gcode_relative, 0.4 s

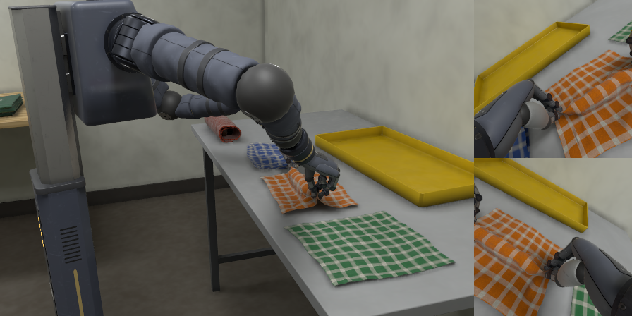R 464 -281 44, 6 22 -97, 98 -18 2, 0, tips 15 39 125, 24 48 125, 6 50 125, -10 40 62, -21 39 56. L 524 -75 45, -6 -21 -98, -93 37 -3, 0, tips 14 -41 124, 25 -49 125, 7 -53 125, -10 -40 61, -21 -39 55. Base. Camera -224 -1229 530, 42 85 -32, 89 -45 -4

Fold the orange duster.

T1 G91 G1 X-5.8 Y1.3 Z22.5 A0.6 B3.5 C0.1 S0.0
T1 M100 (ring) 0.3 0.5 -4.0
T1 M100 (little) -0.5 -0.7 -2.7
T2 G91 G1 X-7.3 Y1.1 Z21.9 A1.4 B3.5 C0.5 S0.0
T2 M100 (ring) 0.1 -0.9 -2.7
T2 M100 (little) -1.1 -0.9 -2.7
